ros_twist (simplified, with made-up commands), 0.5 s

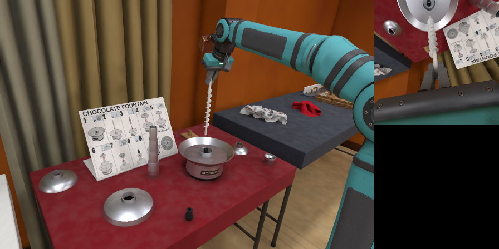R 732 -6 414, 47 -1 -88, 1 100 0, 8. Camera -94 521 637, 81 -43 -40, -44 -89 5

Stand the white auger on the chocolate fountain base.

twist: {linear: {x: -0.027, y: 0.008, z: -0.020}, angular: {x: -0.01, y: -0.01, z: 0.01}}
gripper: {position: 0.000}
